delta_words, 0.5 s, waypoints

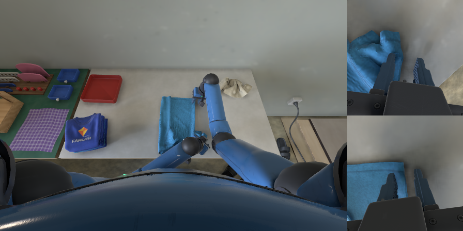R 143 765 509, -19 98 11, 98 19 -2, 30. L 165 764 230, 43 85 31, 67 -7 -74, 33. Base. Camera 785, 0 88 47, 100 0 0

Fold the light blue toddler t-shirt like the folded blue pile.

R left 6 down 2 tipaway 0 close 18 L left 6 down 2 away 6 tipaway 0 close 21 B500500500
